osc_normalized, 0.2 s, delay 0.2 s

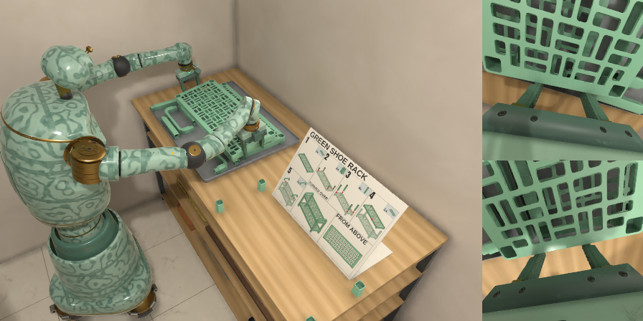R 710 -239 851, 11 -2 -99, 99 1 11, 70. L 703 313 852, 11 1 -99, -99 -2 -11, 70. Base. Camera 79 -1163 1825, 39 62 -68, 85 -53 -1

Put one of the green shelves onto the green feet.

[-0.026, -0.016, 0.087, 0.000, 0.000, 0.000, -0.28, -0.024, -0.011, 0.090, 0.004, 0.005, 0.004, -0.28, 0.000, 0.000, 0.000]
